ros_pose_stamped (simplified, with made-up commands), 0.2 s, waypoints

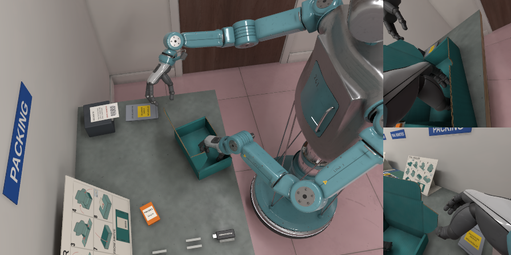R 647 -164 184, -16 59 -79, 96 26 0, 46, tips 15 16 124, 22 78 125, 4 77 125. L 487 12 18, 8 7 -99, -68 74 0, 39, tips 14 -20 124, 21 -73 125, 4 -75 125. Base. Camera 647 649 1211, -7 -55 -84, -99 16 -2
right_pose: {position: {x: 0.6467, y: -0.1642, z: 0.1840}, orientation: {x: -0.573, y: -0.753, z: -0.198, w: 0.257}}
right_gripper: {position: 0.0460}
right_thumb: {thumb_x: 0.0147, thumb_y: 0.0164, thumb_z: 0.1240}
right_index: {index_x: 0.0216, index_y: 0.0776, index_z: 0.1254}
right_middle: {middle_x: 0.0042, middle_y: 0.0772, middle_z: 0.1252}
left_pose: {position: {x: 0.4867, y: 0.0118, z: 0.0176}, orientation: {x: -0.362, y: 0.931, z: 0.018, w: 0.052}}
left_gripper: {position: 0.0393}
left_thumb: {thumb_x: 0.0142, thumb_y: -0.0195, thumb_z: 0.1242}
left_index: {index_x: 0.0207, index_y: -0.0727, index_z: 0.1246}
left_middle: {middle_x: 0.0038, middle_y: -0.0751, middle_z: 0.1249}
base: {forward: 0.0000, left: 0.0000, turn_left: 0.000}

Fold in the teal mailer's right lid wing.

right_pose: {position: {x: 0.6440, y: -0.1406, z: 0.1517}, orientation: {x: -0.570, y: -0.756, z: -0.197, w: 0.255}}
right_gripper: {position: 0.0368}
right_thumb: {thumb_x: 0.0149, thumb_y: 0.0218, thumb_z: 0.1240}
right_index: {index_x: 0.0209, index_y: 0.0714, index_z: 0.1254}
right_middle: {middle_x: 0.0043, middle_y: 0.0718, middle_z: 0.1251}
left_pose: {position: {x: 0.4853, y: 0.0140, z: 0.0089}, orientation: {x: -0.365, y: 0.929, z: 0.025, w: 0.050}}
left_gripper: {position: 0.0448}
left_thumb: {thumb_x: 0.0164, thumb_y: -0.0175, thumb_z: 0.1253}
left_index: {index_x: 0.0216, index_y: -0.0796, index_z: 0.1266}
left_middle: {middle_x: 0.0038, middle_y: -0.0747, middle_z: 0.1248}
base: {forward: 0.0000, left: 0.0001, turn_left: 0.000}
